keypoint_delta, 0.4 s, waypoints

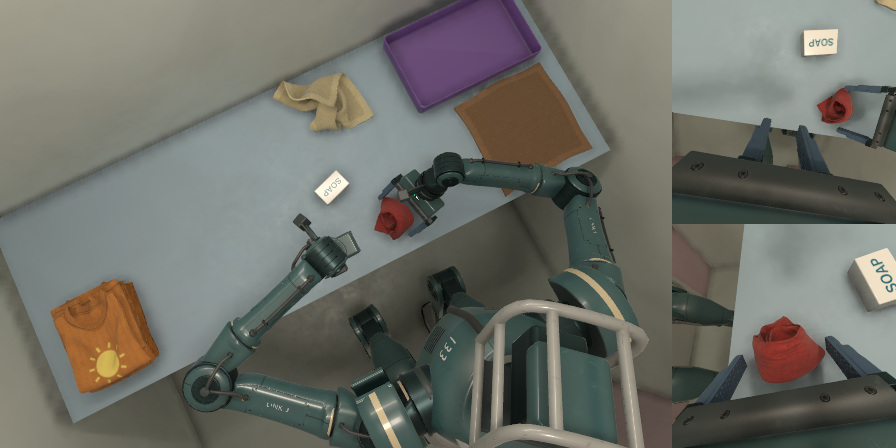R 163 1220 190, -42 84 -34, -63 -1 78, 110. L 3 1083 85, 8 99 13, 88 -13 45, 36. Base. Camera 2061, 0 99 13, 100 0 0

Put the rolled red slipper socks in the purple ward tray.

R489520492 L500500500 B500500500
